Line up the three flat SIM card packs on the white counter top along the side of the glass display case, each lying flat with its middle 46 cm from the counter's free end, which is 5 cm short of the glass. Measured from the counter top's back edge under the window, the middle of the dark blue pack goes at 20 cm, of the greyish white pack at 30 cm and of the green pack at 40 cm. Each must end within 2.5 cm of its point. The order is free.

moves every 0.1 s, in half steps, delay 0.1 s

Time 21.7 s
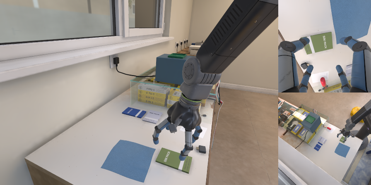C522 R533585359484598512479485597112t500436647i564500647m500564647r436500647e569454298

R506506475497478504500
R504504484500486502500
R501502492
hold
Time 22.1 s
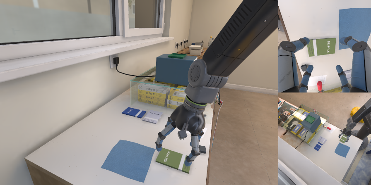C522 R534586355481598509468485593112t500436647i564500647m500564647r436500647e573453299

hold
hold
R498522502
R494544501
R493556503
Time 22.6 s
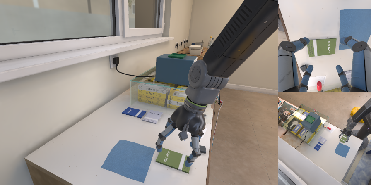C522 R534587355481598509467485593112t500436647i564500647m500564647r436500647e573453300

R494554501
R495540503
R496528501t500504500i497500500m500497500r503500500
R502518500t500506500i495500500m500495500r505500500
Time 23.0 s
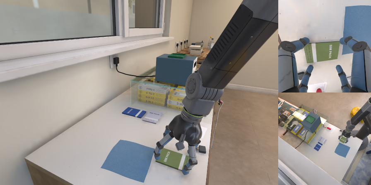C522 R533595355481598509467485593112t500436647i564500647m500564647r436500647e570457305

R507514497i495500500m500495500r505500500
Ri495500500m500495500r505500500
Ri496500500m500495500r505500500
R505506497t500501500
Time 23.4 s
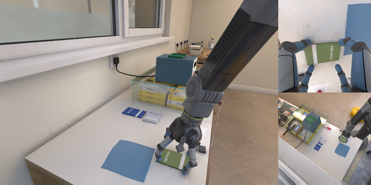C522 R533596355481598509467485593102t500442646i559500646m500559646r440501646e570458307

R503506496t500501500i498500500m500498500
R502506498500500500500t500498500i498500500m500498500
Rt500501501i493500500m500493500r507498501
Rt500502501
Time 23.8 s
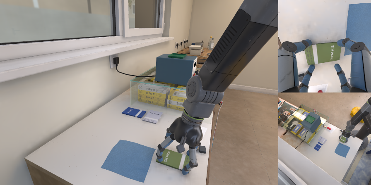C522 R534597355482598509467485593097t500443646i556500646m500556646r442502646e570458307

Rt500505500i492500499m500492499r510498500
R500506500500500502500t500504500i496500500m500496500r508498500
R503506507500506502500t500503500r506498500
R508506517502514502500t500502500i501500500m500501500
